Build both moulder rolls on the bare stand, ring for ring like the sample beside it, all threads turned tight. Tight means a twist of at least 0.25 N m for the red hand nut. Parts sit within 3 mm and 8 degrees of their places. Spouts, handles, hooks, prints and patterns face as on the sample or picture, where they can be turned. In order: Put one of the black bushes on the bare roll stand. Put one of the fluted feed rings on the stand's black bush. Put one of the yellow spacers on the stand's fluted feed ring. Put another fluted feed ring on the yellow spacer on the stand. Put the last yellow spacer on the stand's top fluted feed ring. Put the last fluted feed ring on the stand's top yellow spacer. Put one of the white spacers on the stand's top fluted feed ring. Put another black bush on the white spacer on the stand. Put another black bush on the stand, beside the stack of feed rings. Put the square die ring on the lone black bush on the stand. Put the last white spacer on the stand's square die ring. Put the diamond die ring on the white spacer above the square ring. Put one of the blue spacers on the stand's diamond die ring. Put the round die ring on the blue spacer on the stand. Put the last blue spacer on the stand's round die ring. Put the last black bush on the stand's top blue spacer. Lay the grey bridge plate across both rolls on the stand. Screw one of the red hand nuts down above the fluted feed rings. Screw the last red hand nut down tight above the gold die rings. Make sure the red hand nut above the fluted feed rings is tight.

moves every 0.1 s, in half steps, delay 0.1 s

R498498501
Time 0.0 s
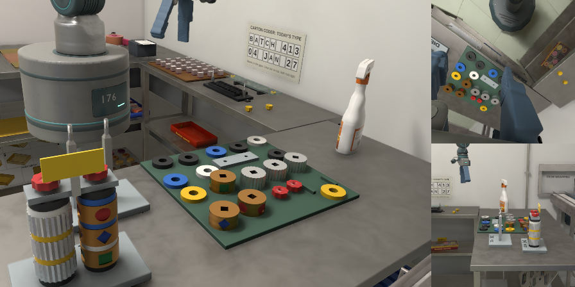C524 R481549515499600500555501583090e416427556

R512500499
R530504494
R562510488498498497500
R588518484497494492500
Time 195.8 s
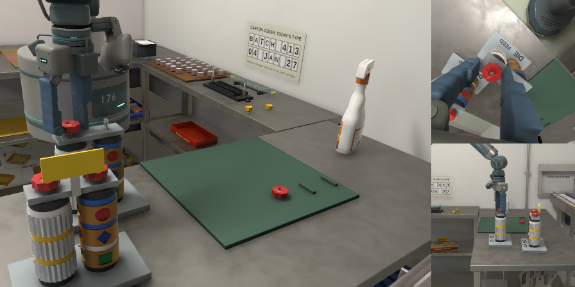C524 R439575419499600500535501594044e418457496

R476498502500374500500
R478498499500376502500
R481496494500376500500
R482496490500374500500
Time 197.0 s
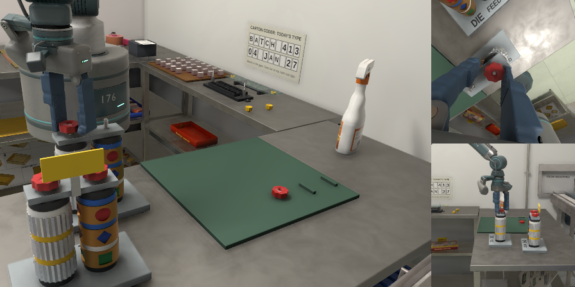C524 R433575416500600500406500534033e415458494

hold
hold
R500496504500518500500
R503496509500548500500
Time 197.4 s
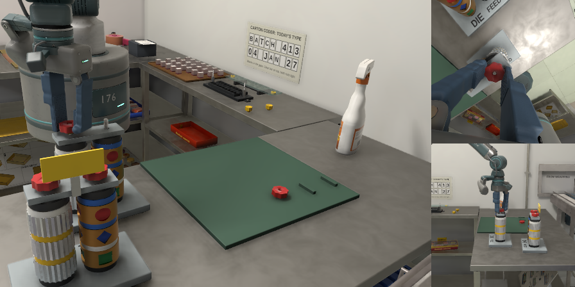C524 R433575416500600500406499535032e415458494

R505496513500582500500
R509496513500608500500
R513496513500622500500
R515496510500628500500
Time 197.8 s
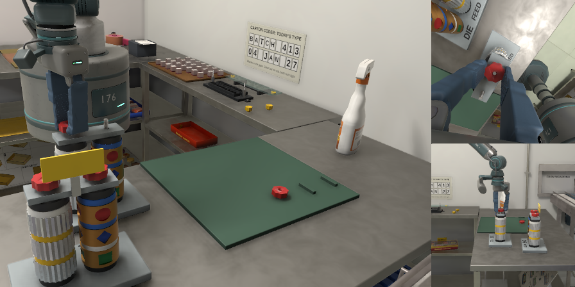C524 R435575418499600500443500582032e416457495

R517496507500630500500
R516496502500630500500
R514496499500628500500
R513496496500628500500
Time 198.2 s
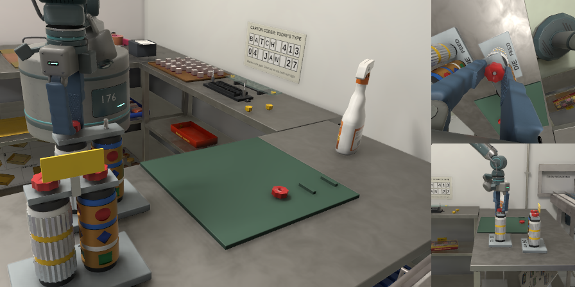C524 R438576418499600500528500596032e418458495

R510496493500628500500
R509496491500630500500
R504496490500630500500
R501496489500630500500
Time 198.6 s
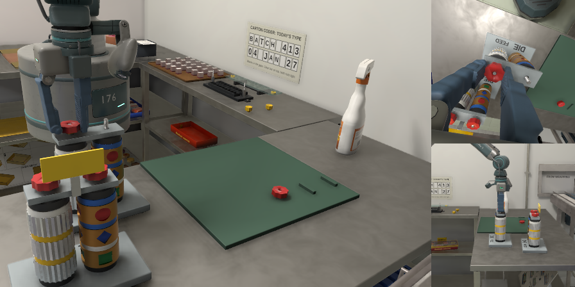C524 R441576416499600500592501538032e419459494

R497496489500628500500
R495496490500628500500
R490496491500630500500
R488496492500630500500
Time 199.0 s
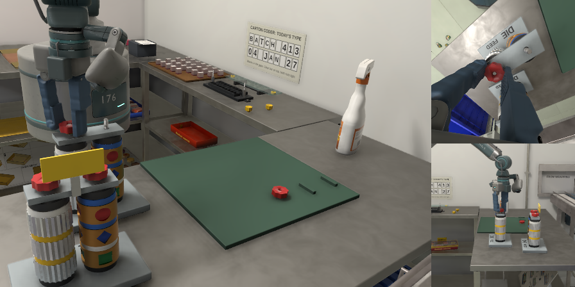C524 R440576412499600500588501452032e419461492

R485496496500630500500
R484496499500628500500
R483496502500628500500
R484496506500628500500
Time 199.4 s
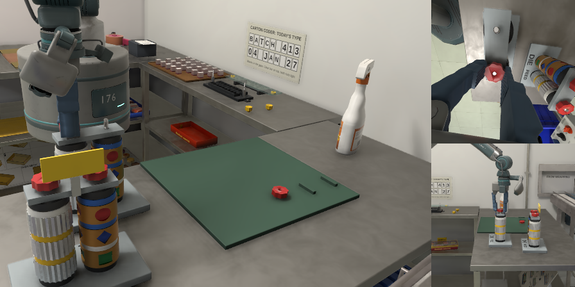C524 R437576410499600500518500402032e417462491

R483498509500630500500
R486498512500630500500
R489496515500620500500
R491496516500602500500
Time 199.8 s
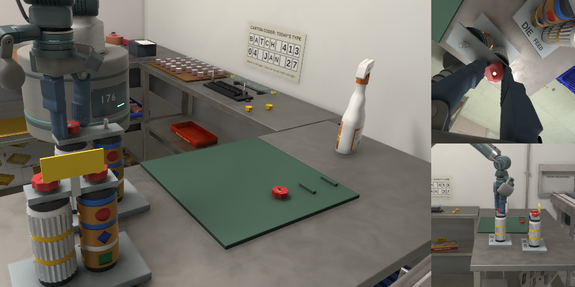C524 R434576412499600500434499425032e416461491

R495496511500572500500
R497496508500536500500
hold
hold
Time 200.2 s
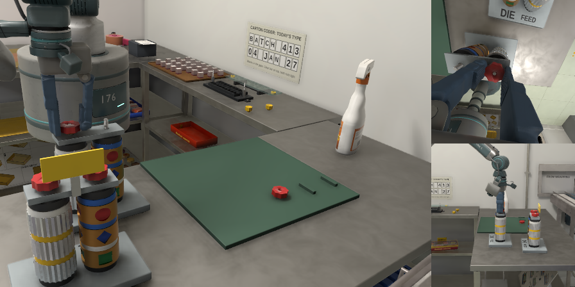C524 R433576413499600500409499458032e415460492

R501496503500500500512
hold
hold
hold
R501496503500498500500
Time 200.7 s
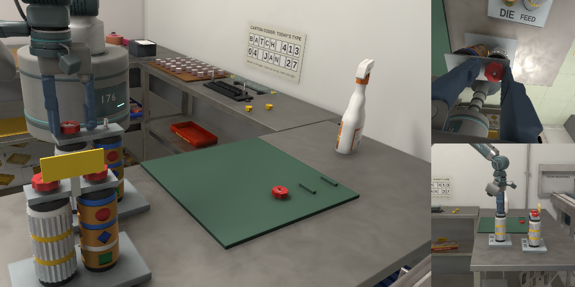C524 R433576413499600500409499458044e415460492

R498496499500484500500
R498496495500464500500
R503496490500428500500
R509498489500396500500
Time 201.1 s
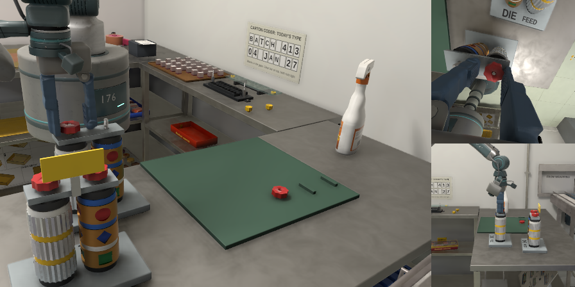C524 R433575412499600500417499444044e415461491

R515498491498378499500
R519498495499376498500
R520496499500376500500
R521496503500374500500
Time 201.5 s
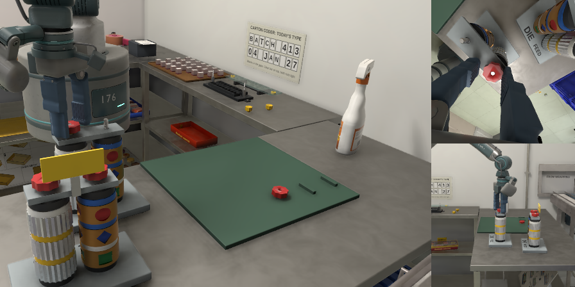C524 R436576410499600500485500401044e417463490

R520496507500374500500
R520498514500374500500
R516498518500376500500
R513498519501376498500
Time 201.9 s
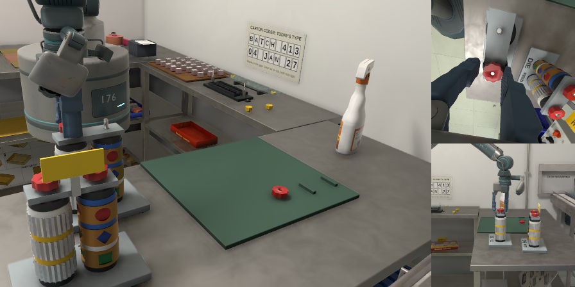C524 R440576411499600500567501425044e419463491

R509496522500374497500
R504496523499374498500
R499496525500374500500
R496498524500376500500
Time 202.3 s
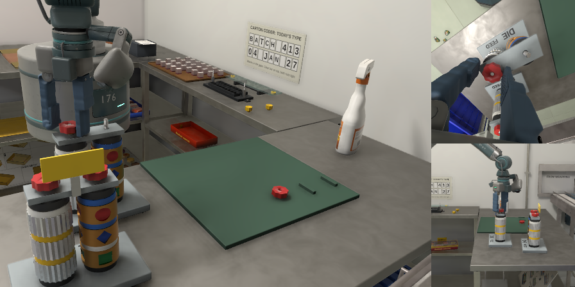C524 R442576415499600500600501503044e419460493

R491496523500376500500
R486496520500376500500
R482496517500374500500
R482498513500374500500
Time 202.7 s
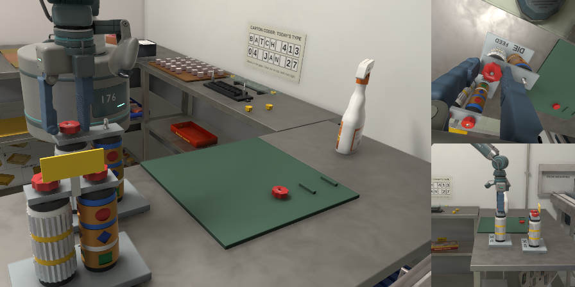C524 R440576419499600500563501578044e418457495

R479496508500374500500
R478496504500376500500
R478498499500376502500
R478498496500374502500
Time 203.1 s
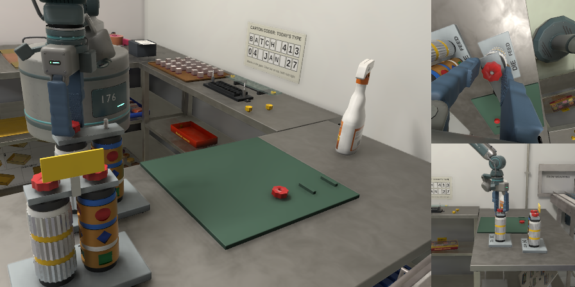C524 R436575420500600500481500598044e416456496

R482498492500374500500
R485496489500380500500
R494498489500408500500
R501496492498440501500
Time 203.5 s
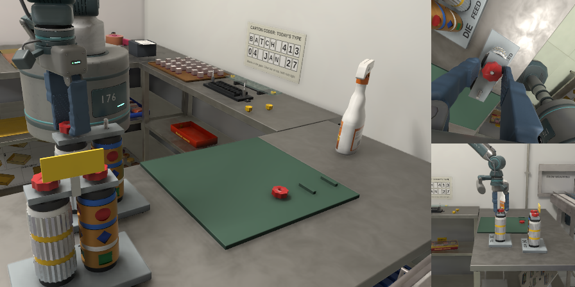C524 R432576417500600500414500551044e415458494

R503496496500472500500
R502496499500490500478
hold
hold
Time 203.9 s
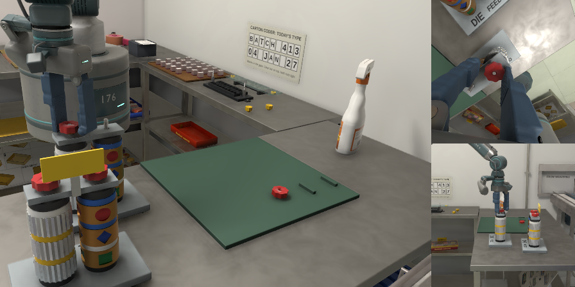C524 R433576416500600501406499533043e415458494

hold
R501496502498506501500
R502496506498534501500
R503496509498566501500
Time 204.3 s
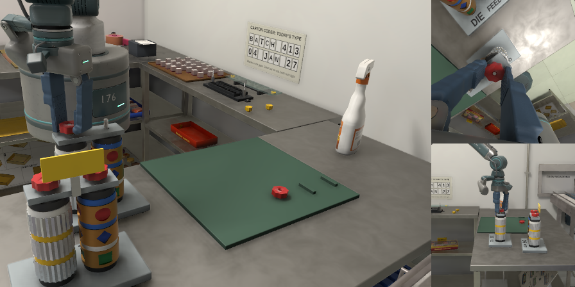C524 R433576416499600501407499536032e415458494

R508498512498598501500
R510498513498618501500
R514498512500628500500
R514498508500628500500
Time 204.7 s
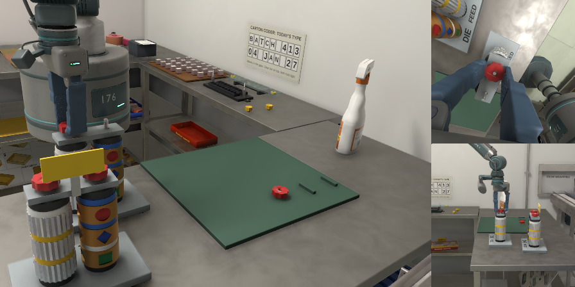C524 R435576418500600500462500593032e416457495

R516498504500628500500
R516498501500628500500
R514498497500630500500
R513498494500630500500
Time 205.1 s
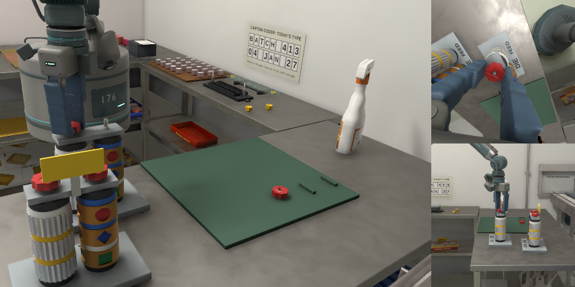C524 R439576418500600500548500588032e418458495

R510498492500630500500
R508498491500628500500
R503498490500628500500
R500498489500630500500
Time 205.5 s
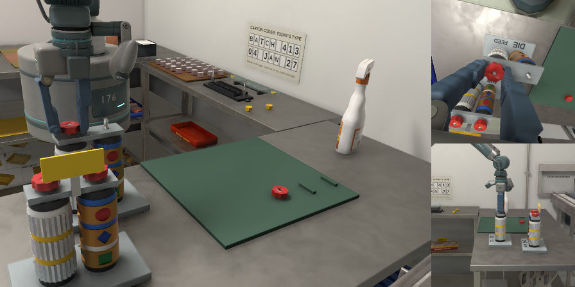C524 R441576415500600500596501528032e419460493

R496498489502630500500
R493498490502630500500
R490498493500628500500
R488498495500628500500
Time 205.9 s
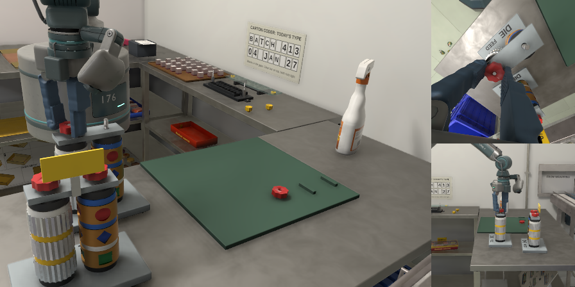C524 R440576412499600500582500443032e418462491

R485498498500630500500
R484498501500630500500
R483498504502630501500
R484498507500628500500
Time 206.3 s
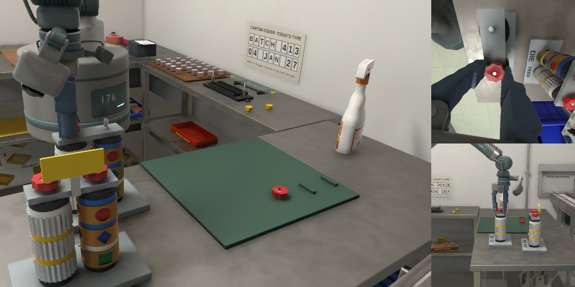C524 R437576410499600500507500400032e417462491

R485498511500628500500
R487498514502626499500
R490498515500612500500
R493498514500590500500
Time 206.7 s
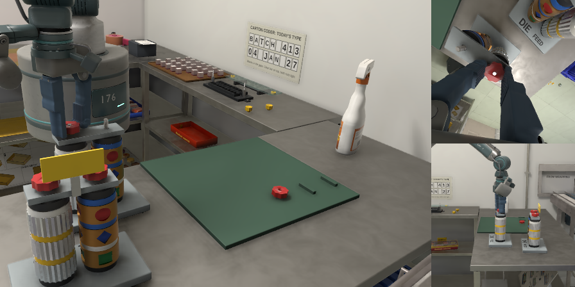C524 R433576412499600500422499438032e416461491

R498498509501554498500
hold
R501496503500504500500
hold
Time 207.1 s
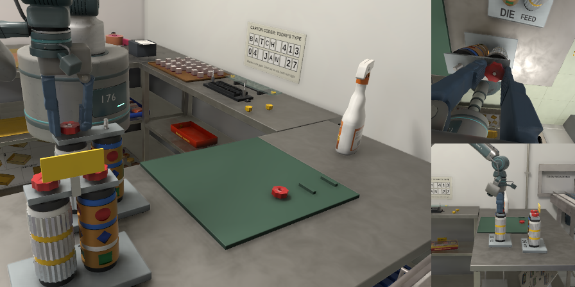C524 R433576413499600500409499458032e415460492

hold
hold
R501496503500500500512
hold
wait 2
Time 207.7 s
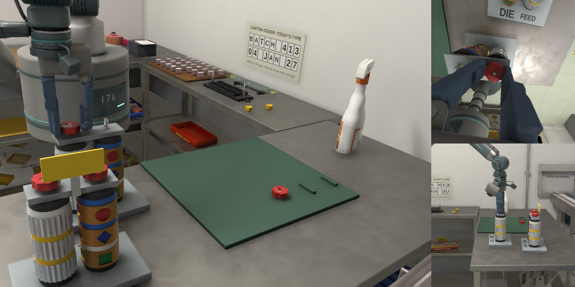C524 R433576413499600500409499459044e415460492

hold
hold
R500496500499490497500
R497496497499474497500
R500496491500446500500
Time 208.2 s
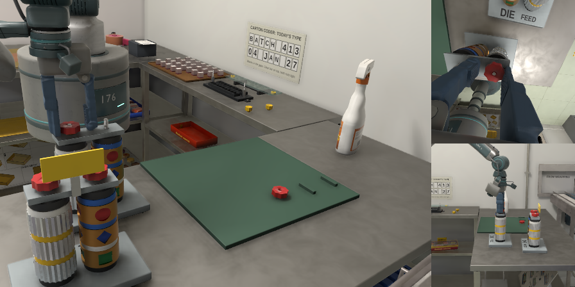C524 R433576413500600500412500452044e415460492

R506498489500410500500
R515498489500386500500
R518498493500376500500
R519496497500374500500
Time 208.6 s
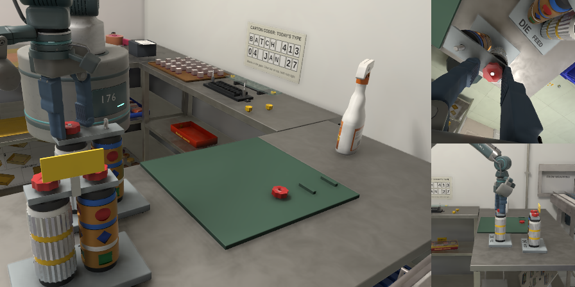C524 R435576410499600501464500407044e416463490

R520496501499374498500
R521496505498376498500
R521498512498376500500
R518498516500374500500
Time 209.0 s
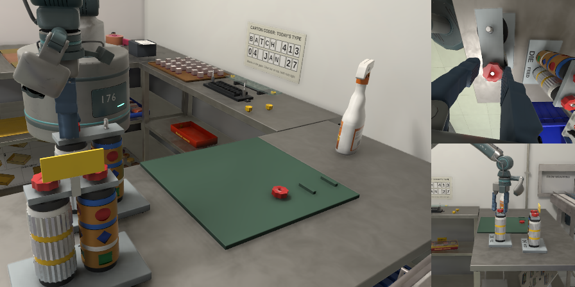C524 R439576410499600500548501413044e419463490

R514498517500374500500
R510496519500376500500
R506496523500376500500
R502496525500374500500
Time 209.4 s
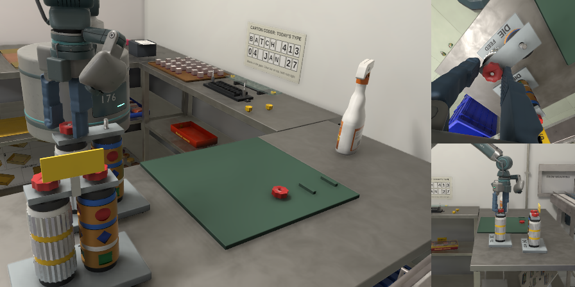C524 R442576414499600500598501481044e420461492

R499496525500374498500
R493498524502376500500
R488496522502376500500
R485496517500374500500
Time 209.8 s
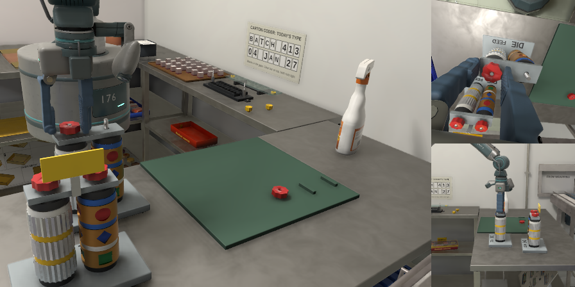C524 R441576418499600500578501563044e419459495

R482496516500374500500
R479498512500376500500
R479498508500376500500
R478498501500374500500
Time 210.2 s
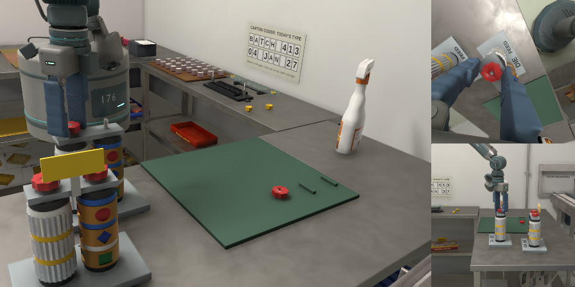C524 R437576420500600499502501600044e417456496

R478496497500374500500
R479496494500376500500
R483496490500376500500
R488498489499392502500
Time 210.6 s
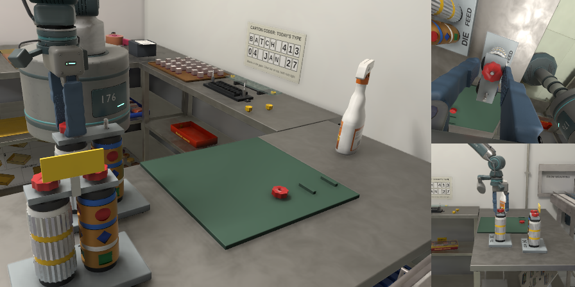C524 R433576418500600500419500558044e415457495

R498498489499422501500
R503498493500458500500
R504496498500482500500
R501496502500496500478
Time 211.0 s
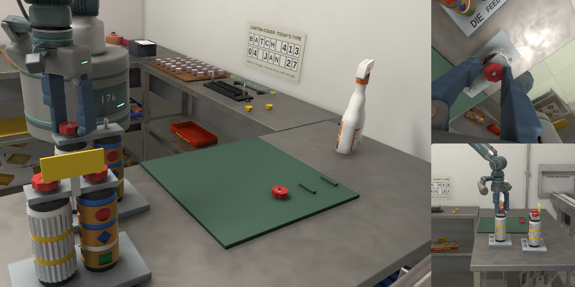C524 R433576416500600500406500534044e415458494

hold
hold
hold
hold
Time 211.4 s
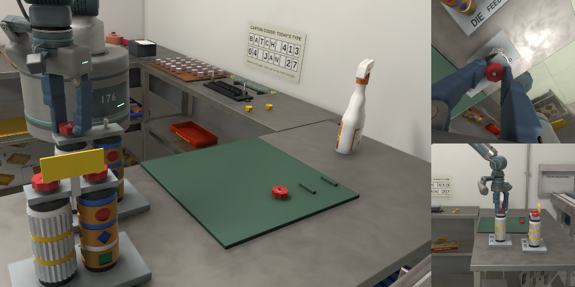C524 R433576416500600500406500534032e415458494

hold
R501496504498518501500
R503496509498548501500
R507496512500582500500
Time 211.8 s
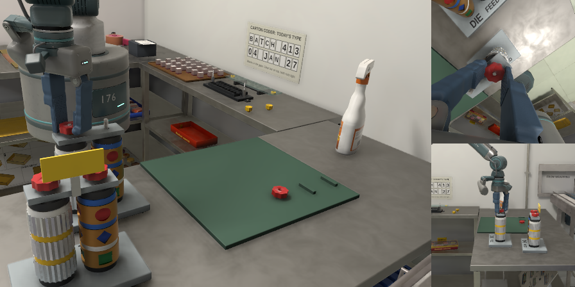C524 R433576417500600500415499553032e415458494

R509496513500608500500
R512496513500624500500
R515496510500628500500
R517496507500628500500
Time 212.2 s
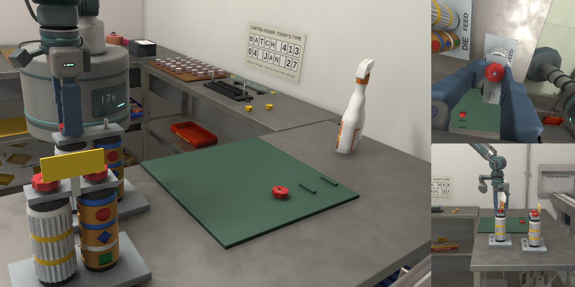C524 R436576418500600500473500596032e416457495

R516496502500628500500
R516496499500630500500
R513496496500630500500
R512496493500628500500
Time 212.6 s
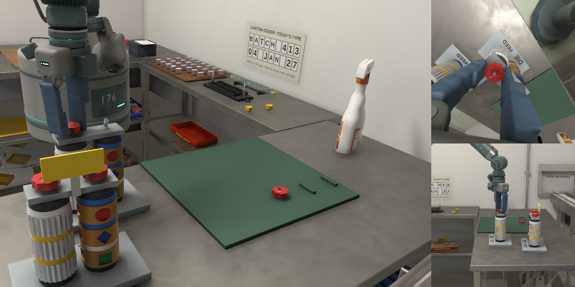C524 R439576418500600500558500581032e418458495

R509496491500628500500
R505496488500630500500
R502496488502630501500
R498496487500630500500
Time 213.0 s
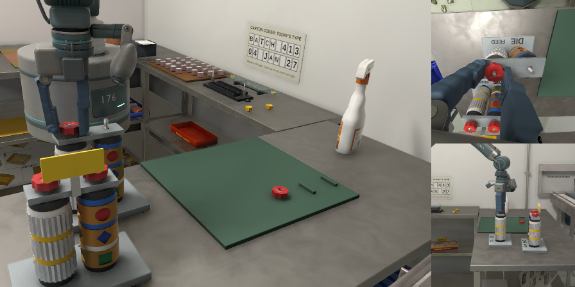C524 R441576414499600500600501506032e419460493

R495496488500628500500
R490496490500628500500
R488496492500628500500
R487496495500630500500
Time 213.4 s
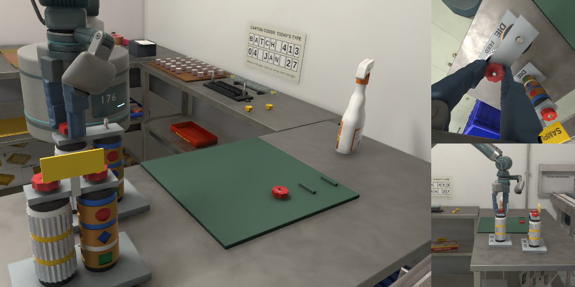C524 R439576411499600500567500426032e418462491

R484496499500630500500
R483496502500630500500
R484496506500628500500
R483496509500628500500
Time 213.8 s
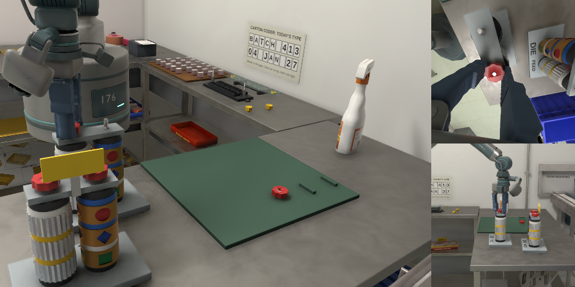C524 R436576410499600500484500401032e417462491

R486496512500630500500
R488496513500620500500
R490496514500604500500
R495496511500572500500
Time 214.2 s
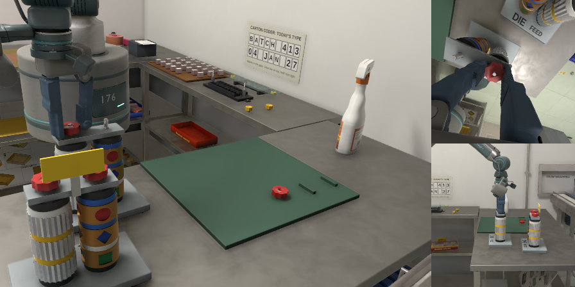C524 R433576412499600500417499444032e416461491

R497496508500536500500
R500496504
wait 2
R501496503500500500512
hold
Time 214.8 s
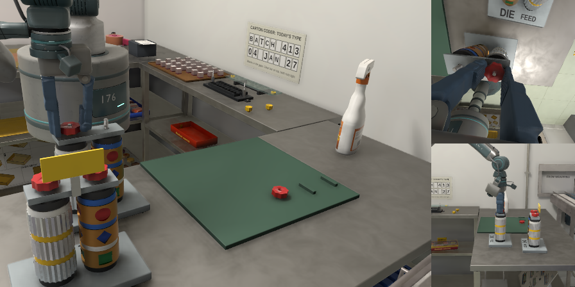C524 R433576413499600500409499458032e415460492

hold
hold
R500496500500492500500
R497496497498476499500
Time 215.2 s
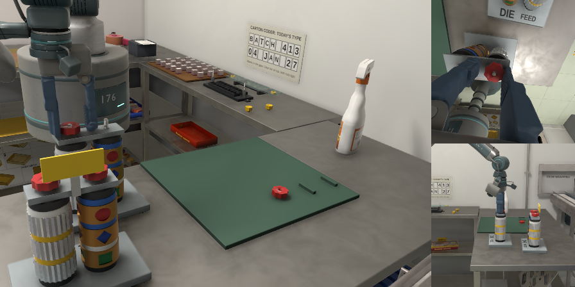C524 R433576413499600500409499458044e415461492

R499496493498446499500
R505498491500412500500
R512498489500386500500
R518498490500376500500
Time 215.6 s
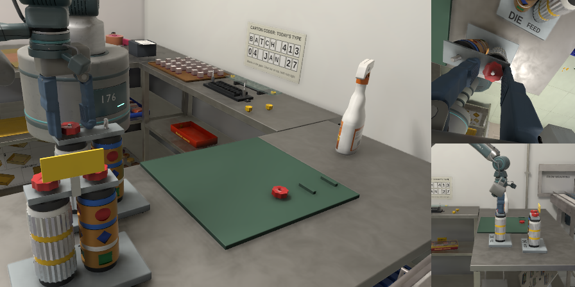C524 R433576411499600500436500423044e416462490

R519496497500374500500
R520496503500374500500
R521496507500374498500
R521498510500376498500
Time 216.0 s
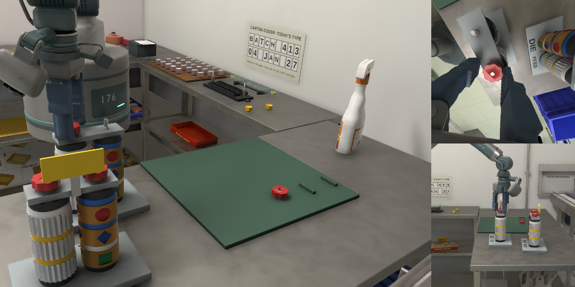C524 R438576410499600500518501402044e418463490

R519498514500376500500
R515498518500376500500
R510496522499374499500
R505496524499374498500
